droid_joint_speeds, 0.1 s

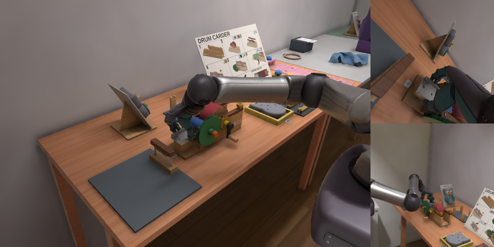R joints 48 103 94 104 40 -90 -125, 596 -17 59, -3 -25 -97, 99 -12 0, 48, tips 16 14 124, 24 77 125, 6 77 125, -10 43 56, -22 42 51. Torso joints 711. Base. Camera 99 561 556, 55 -65 -52, -76 -65 0

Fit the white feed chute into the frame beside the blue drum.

[-0.01, 0.00, -0.02, -0.02, -0.01, 0.02, 0.01, 0.66, 0.000, 0.000, 0.000, 0.000, 0.000, 0.000, 0.000, 0.000, 0.000, 0.000, 0.000, 0.000, 0.000, 0.000, 0.000, 0.000, 0.000, 0.000, 0.00]
